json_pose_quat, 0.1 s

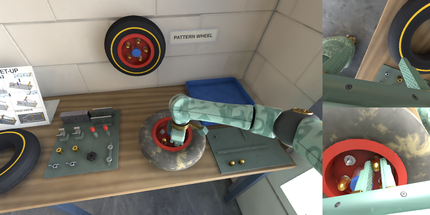R 437 -130 102, 1 -1 -100, -92 38 -1, 17. L 317 553 201, -1 0 -100, 98 18 -1, 96. Base. Head -9 47. Camera 110 -12 675, 67 -10 -73, -15 -99 0
{"right": {"position": [0.437, -0.130, 0.102], "rotation": [0.001, -0.555, 0.832, -0.005], "gripper": 0.017}, "left": {"position": [0.317, 0.553, 0.201], "rotation": [0.002, -0.642, -0.767, 0.002], "gripper": 0.096}, "base": [0.000, 0.000, 0.000], "head": [-0.151, 0.822]}

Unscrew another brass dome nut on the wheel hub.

{"right": {"position": [0.437, -0.130, 0.103], "rotation": [0.000, -0.552, 0.834, -0.005], "gripper": 0.027}, "left": {"position": [0.317, 0.554, 0.201]}, "head": [-0.154, 0.821]}
